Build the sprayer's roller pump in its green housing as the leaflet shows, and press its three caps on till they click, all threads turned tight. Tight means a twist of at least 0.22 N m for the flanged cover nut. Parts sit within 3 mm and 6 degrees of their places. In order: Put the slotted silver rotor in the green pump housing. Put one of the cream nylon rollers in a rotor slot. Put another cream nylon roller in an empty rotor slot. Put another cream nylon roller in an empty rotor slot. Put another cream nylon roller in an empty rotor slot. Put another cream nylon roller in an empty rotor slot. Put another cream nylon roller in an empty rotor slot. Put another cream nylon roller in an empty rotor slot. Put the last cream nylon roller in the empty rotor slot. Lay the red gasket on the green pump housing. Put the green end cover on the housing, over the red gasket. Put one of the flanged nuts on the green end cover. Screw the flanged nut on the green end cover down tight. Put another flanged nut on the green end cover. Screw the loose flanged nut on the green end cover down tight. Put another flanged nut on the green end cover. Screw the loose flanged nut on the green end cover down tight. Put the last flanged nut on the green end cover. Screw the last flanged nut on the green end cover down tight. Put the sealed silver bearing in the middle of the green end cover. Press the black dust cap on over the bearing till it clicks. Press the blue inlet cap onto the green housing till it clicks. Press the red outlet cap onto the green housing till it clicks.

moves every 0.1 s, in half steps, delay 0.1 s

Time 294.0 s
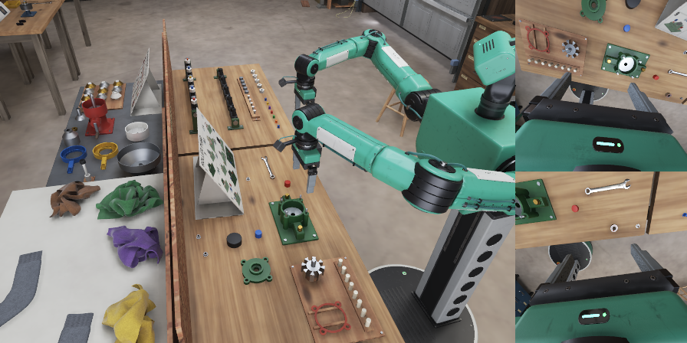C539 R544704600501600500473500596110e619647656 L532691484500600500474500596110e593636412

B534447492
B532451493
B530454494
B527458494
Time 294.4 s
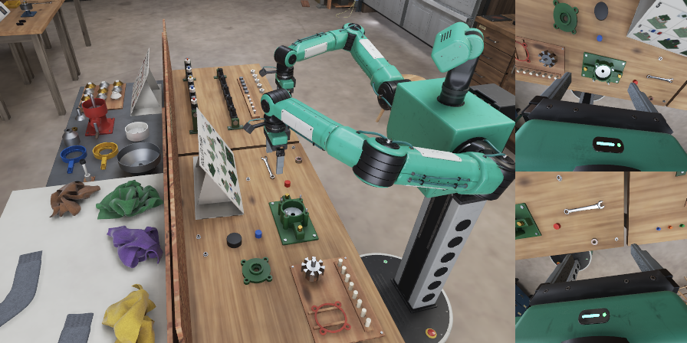C539 R525703623501600500475500597110e602647675 L510691508500600500476500597110e571636432

B524462494
B521467495
B518472496
B514478497
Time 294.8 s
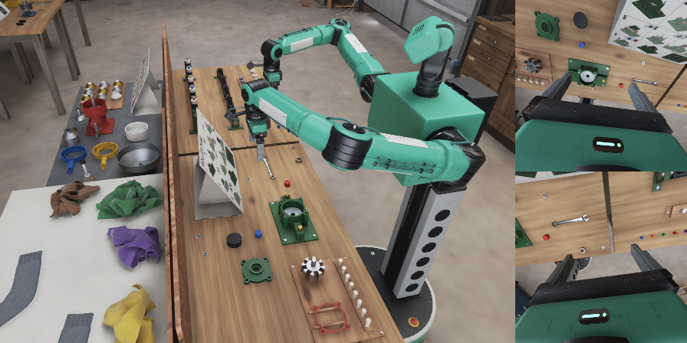C539 R515704636501600500477501597110e592647688 L499691520500600500477500597110e557636445

B511484498
B507489499
hold
hold
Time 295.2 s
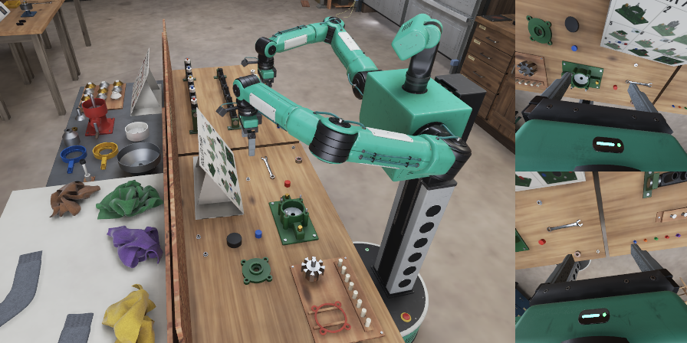C539 R511704640501600500477500597110e588647693 L494691525500600500478500597110e552636450

hold
hold
hold
hold
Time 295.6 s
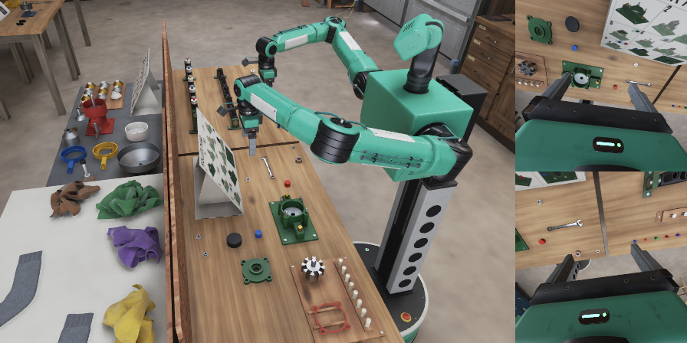C539 R511703640501600500477500597110e588647693 L494691525499600500478500597110e552636450

hold
hold
L505496496
hold
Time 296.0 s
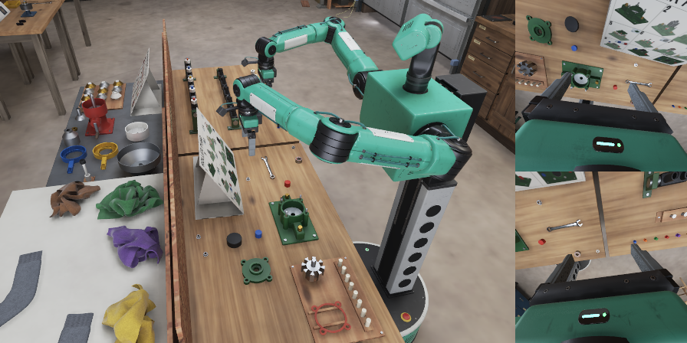C539 R511703640501600500477500597110e588647693 L494691525499600500478500597110e552636450

hold
hold
hold
R506496498 L506498498
R509494498 L507496496
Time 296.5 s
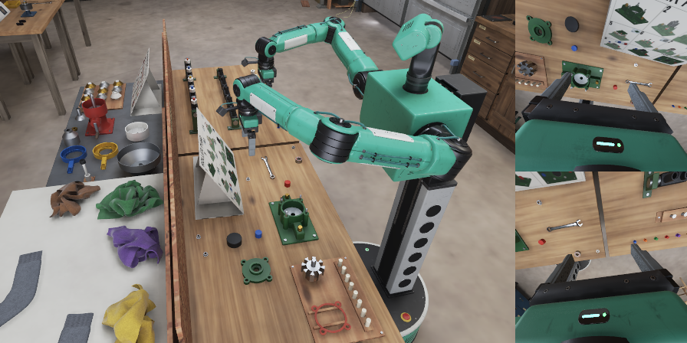C539 R511703640501600500477500597110e588647693 L495691525499600500478500597110e552636450

hold
hold
hold
L515512480500492500460
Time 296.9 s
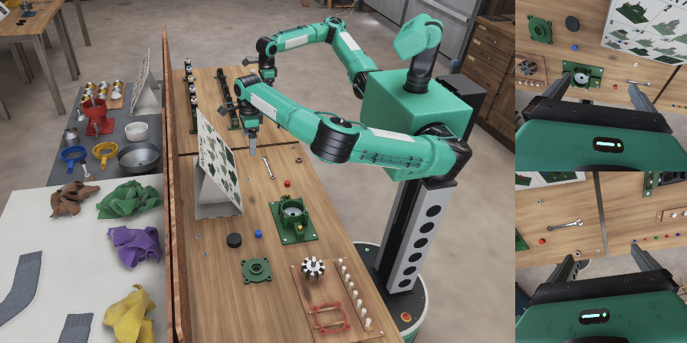C539 R512703640501600500477500597110e589647693 L495690525499600500478500597110e552636450

L529526460500484500460
L544536440500476500460
L554546427500470500460
L557552422500468500460
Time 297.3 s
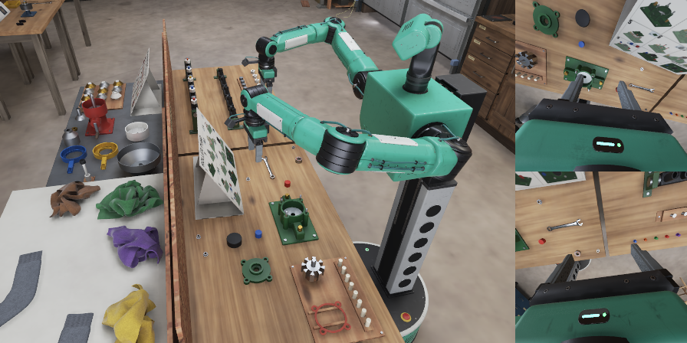C539 R512703640501600500477500597110e589647693 L503699513499600500461500592044e557638436

L557552422500466500481e539512421
L556552423500466500500e541510427
L557550424500468500500e542516432
L558550423500468500500e546520431
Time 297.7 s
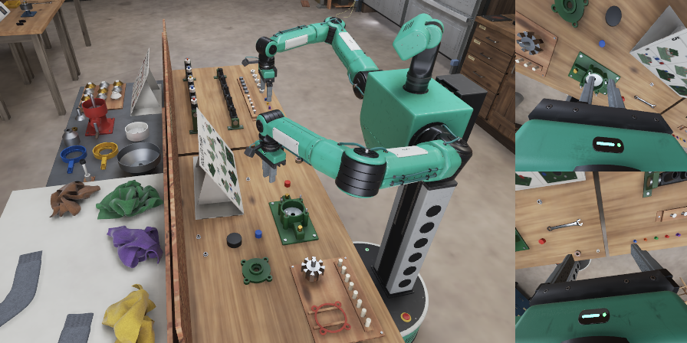C539 R512703640501600500477500597110e589647693 L515711496499600500439499579025e567641418

L557552422500468497500e549520434
L557552422500466497500
L556552423500466500500
L556550423500468500500
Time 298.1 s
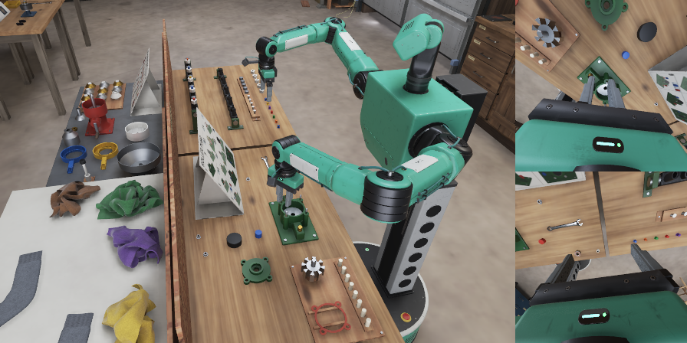C539 R512703640501600500477500597110e589647693 L529724476499600500418499558025e579646403

L557550422499468498500
L558552423499468498500e565522449
L557552424500468500500
L556550423500466500500
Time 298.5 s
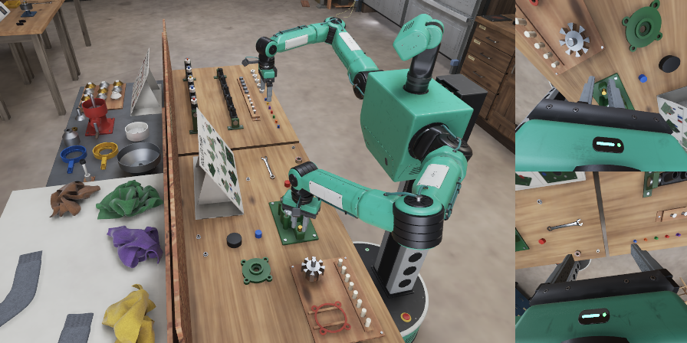C539 R512703640501600500477500597110e589647693 L540735461500600500408500539025e595652391

L554550424500468500500
L544542437500474500500
L536530455499482498500
L518514478499490498500
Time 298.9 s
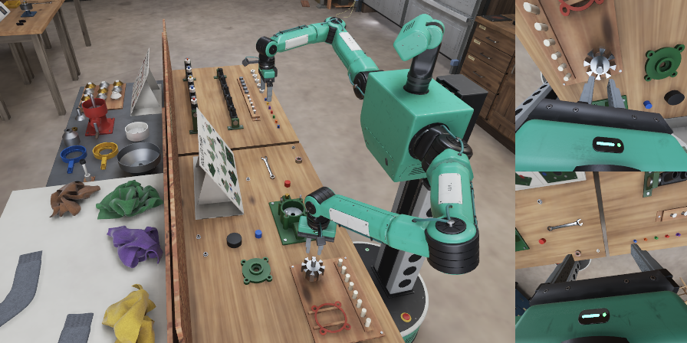C539 R512703640501600500477500597110e589647693 L549744448500600500402500519025e609658383

hold
hold
L503498500
hold
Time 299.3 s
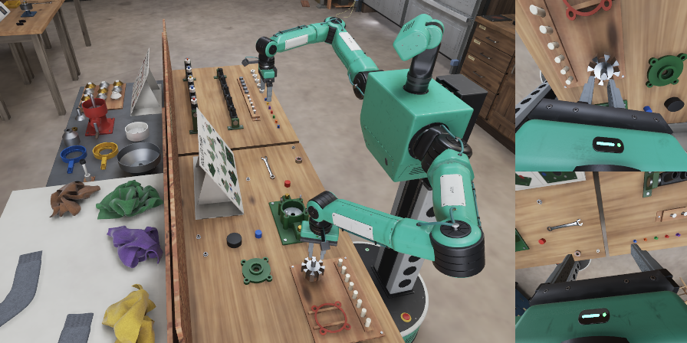C539 R512703640501600500477500597110e589647693 L550745447501600500402501518025e610659383

hold
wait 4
L500500500
hold
hold
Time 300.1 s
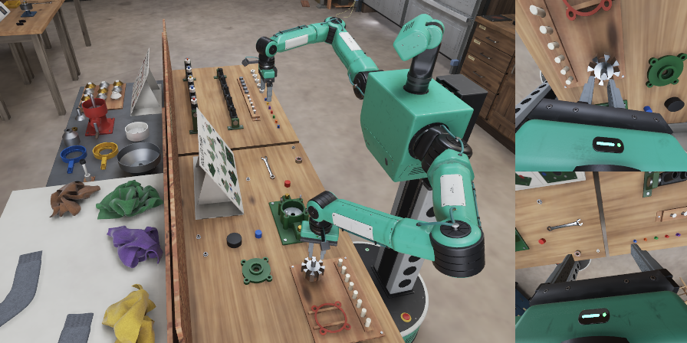C539 R512703640501600500477500597110e589647693 L550745447500600500402500518025e610659383

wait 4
L498506494
L492516491e491498502
L495526494
L499530498
